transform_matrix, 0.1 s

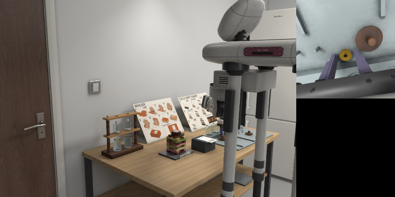R 565 -610 812, -1 0 -100, 5 100 0, 41. Base. Camera -401 1156 1419, 69 -70 -17, -71 -70 -1
matrix: -0.998 0.054 -0.007 0.565 0.055 0.999 -0.002 -0.610 0.007 -0.003 -1.000 0.812; gripper: 0.041
base: 0.000 0.000 0.000

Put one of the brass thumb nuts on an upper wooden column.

matrix: -0.998 0.057 -0.005 0.565 0.057 0.998 -0.003 -0.610 0.005 -0.003 -1.000 0.805
